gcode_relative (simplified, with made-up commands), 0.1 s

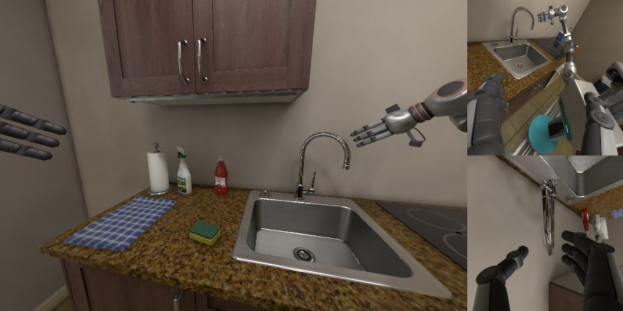R 380 -809 1254, 85 0 -53, -4 100 -7, 55, tips 0 -37 145, 23 35 147, 0 35 147, -23 35 147. L 444 80 1303, -27 -88 -39, -94 14 32, 126, tips 0 76 145, 23 -74 147, 0 -74 147, -23 -74 147. Base. Camera 129 -50 1308, 83 -53 -20, -54 -84 0

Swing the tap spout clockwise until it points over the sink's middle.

T1 G91 G1 X0.1 Y-0.5 Z-0.2 A0.0 B0.0 C0.0 S53.7
T1 M100 (thumb) 0.0 1.8 -0.5
